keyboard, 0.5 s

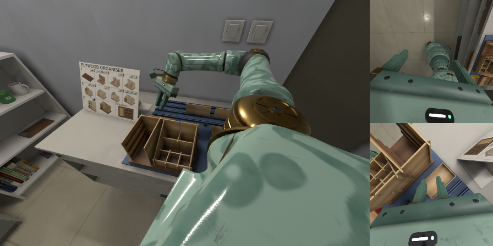R -122 373 482, -41 87 -28, -69 -10 72, 24. L -396 182 -116, 0 100 0, 48 0 88, 110. Base. Head -62 46. Camera 543, 0 72 70, 100 0 0

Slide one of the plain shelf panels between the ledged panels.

R> a1 f7 w13 k2 e2 j2
